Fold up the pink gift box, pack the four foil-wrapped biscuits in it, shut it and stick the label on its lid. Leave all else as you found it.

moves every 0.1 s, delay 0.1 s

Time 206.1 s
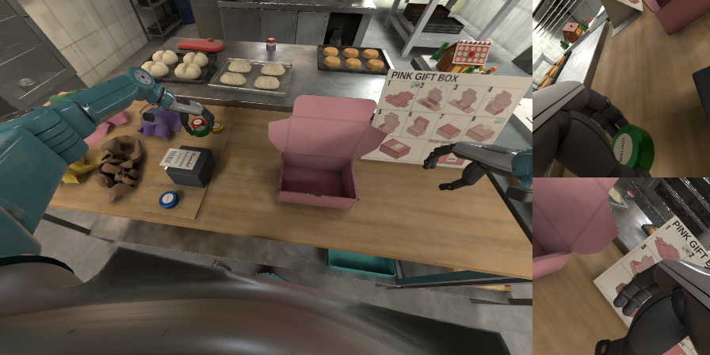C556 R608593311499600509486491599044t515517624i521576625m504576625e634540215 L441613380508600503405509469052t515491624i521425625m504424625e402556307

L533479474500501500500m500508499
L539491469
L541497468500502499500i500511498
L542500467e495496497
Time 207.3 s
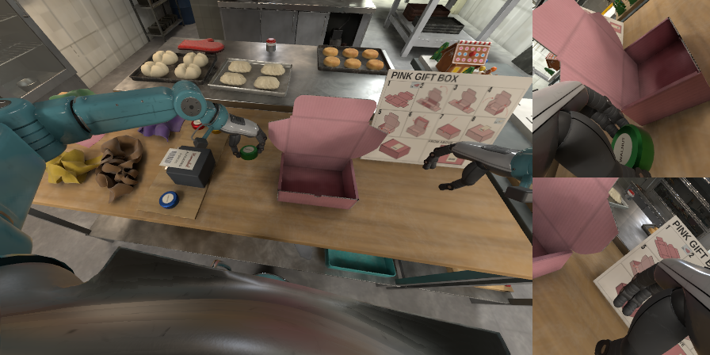C556 R608593311499600509486491599044t515517624i521576625m504576625e634540215 L490606343508600503404509474052t516491624i521425625m504424626e398551305

L551503491500502500500
L552503495
L552503496500501499500
L552503496500502499500e546504514
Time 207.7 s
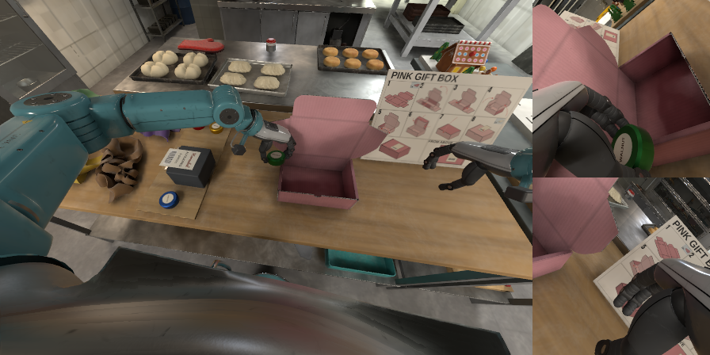C556 R608593311499600509486491599044t515517624i521576625m504576625e634540215 L512607339508600502403508476052t516491624i521425625m504424626e414553313

L552503497
L552502497500501500500
L552503496500501500500
L552503496501502500500
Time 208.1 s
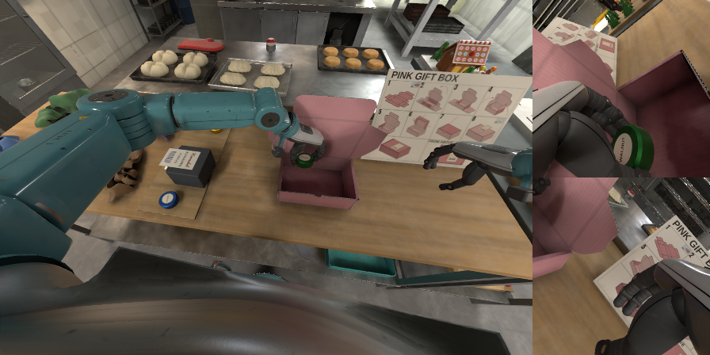C556 R608593311499600509486491599044t515517624i521576625m504576625e634540215 L534608337508600501403508478052t516491624i521425625m504424626e434555317

L548503497
L530502498t499483498
L511501500
L500500501500500499500
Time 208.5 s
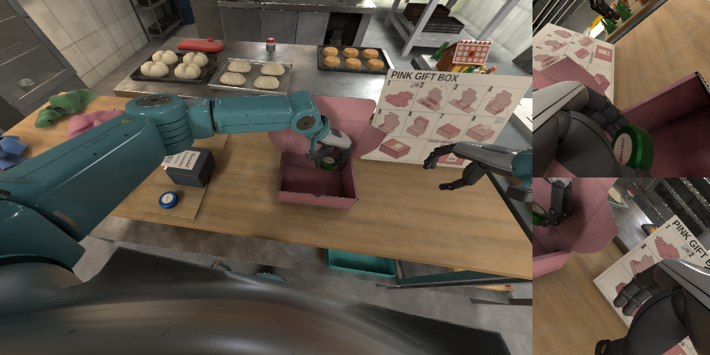C556 R607593311499600509486491599044t515517624i521576625m504576625e634540215 L550609336508600502402508480052t515491624i521425625m504424626e452557316

hold
hold
L499517501e501505498
L498535501500501500500t501482499m501507498e503514495
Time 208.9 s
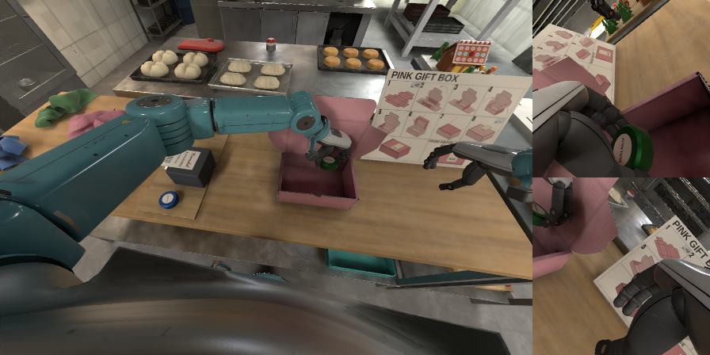C556 R608593311499600509486491599044t515517624i521576625m504576625e634540215 L551610336509600502402509480052t514491624i521425625m504424626e452557316

L499543501
L500540500
L500530500
L500519500
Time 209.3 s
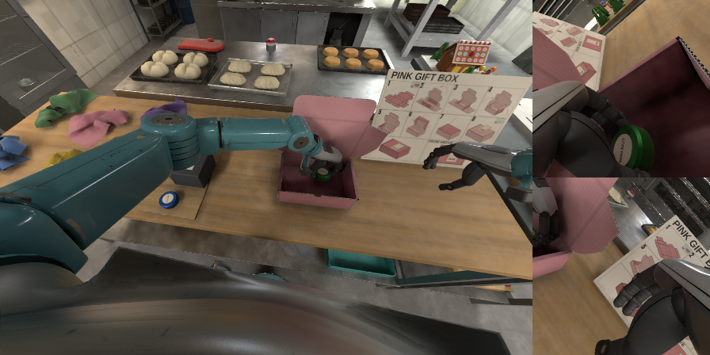C556 R608593311499600509486491599044t515517624i521576625m504576625e634540215 L550627336509600501402509481052t515491624i521426625m504424625e455564313

L500510500
L500506500
Lt502482499
hold
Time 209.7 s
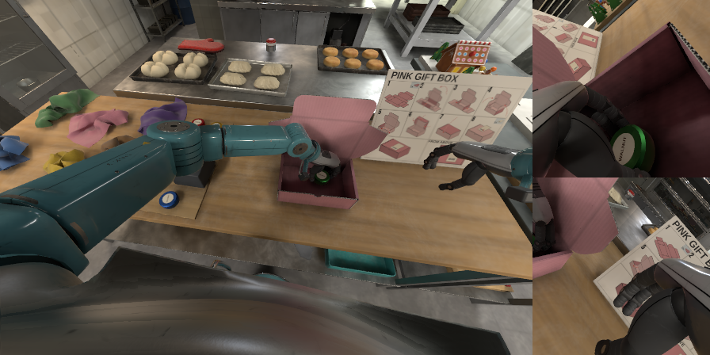C556 R608593311499600509486491599044t515517624i521576625m504576625e634540215 L550631336509600502402509481052t515491624i521426625m504425625e456567312

hold
Lt501491500i499505500m500503500
Lt499500500i500501500m500501500
Lt499501500i500499500m500499500
